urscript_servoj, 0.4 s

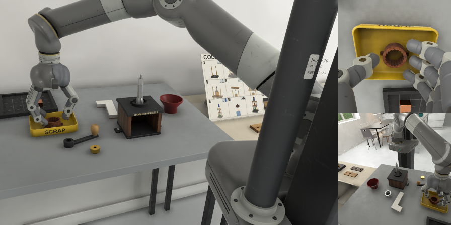R joints -42 57 21 58 -41 80 -65, 498 575 46, 0 2 -100, -24 97 2, 52, tips 0 -39 176, 30 28 177, 0 36 179, -30 28 177. Torso joints 668. Camera -400 409 491, 88 -21 -43, -19 -98 9
servoj([-0.7388, 0.9943, 0.3649, 1.0056, -0.7090, 1.3889, -1.1398])
rq_move(167)
set_thumb([0.000, -0.039, 0.176])
set_index([0.030, 0.028, 0.177])
set_middle([0.000, 0.036, 0.179])
set_ring([-0.030, 0.028, 0.177])
set_torso([0.668])

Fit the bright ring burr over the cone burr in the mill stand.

servoj([-0.6734, 0.8436, 0.3120, 1.1175, -0.6395, 1.4115, -0.8824])
rq_move(97)
set_thumb([0.000, -0.060, 0.176])
set_index([0.030, 0.057, 0.178])
set_middle([0.000, 0.058, 0.178])
set_ring([-0.030, 0.057, 0.178])
